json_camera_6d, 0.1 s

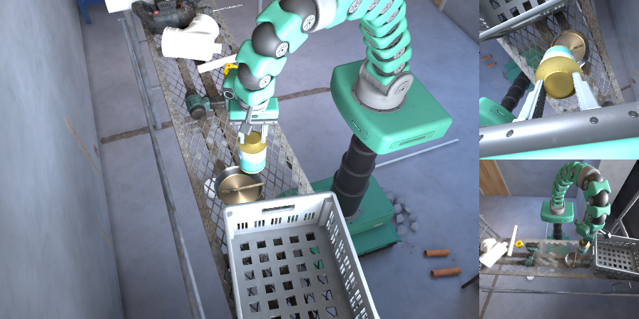R 32 -55 976, 1 58 81, -100 2 0, 42. Camera 1055, -2 -59 -81
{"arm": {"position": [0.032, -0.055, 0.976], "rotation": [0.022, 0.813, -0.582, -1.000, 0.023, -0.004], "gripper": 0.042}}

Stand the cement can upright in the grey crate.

{"arm": {"position": [0.058, -0.016, 0.945], "rotation": [0.135, 0.805, -0.578, -0.991, 0.115, -0.071], "gripper": 0.032}}
